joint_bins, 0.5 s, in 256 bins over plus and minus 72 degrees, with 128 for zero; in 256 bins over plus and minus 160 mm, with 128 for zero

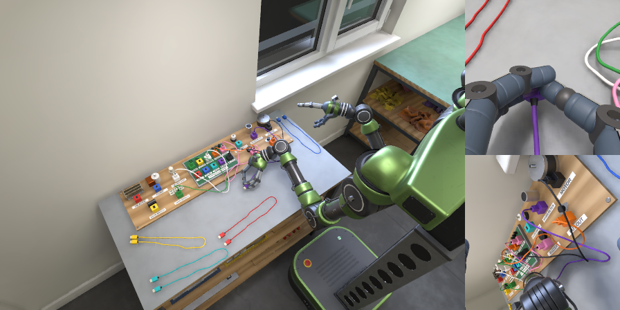R joints -7 -2 136 39 -50 144, 564 -69 1026, 68 37 -63, -44 -47 -76, 126, tips 0 -75 146, 12 74 146, -12 74 146. L joints -13 11 92 116 84 -1, 521 328 843, -30 83 -47, 95 29 -8, 0, tips 0 4 142, 12 2 142, -12 -19 148. Torso joints 537. Base. Camera -43 768 1995, 51 -33 -79, -57 -82 -2

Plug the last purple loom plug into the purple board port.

128 128 128 128 128 128 255 128 128 128 128 128 128 128 128 128 125 113 156 119 110 137 0 128 126 127 128 129 127 128 128 127 128 128 128 128
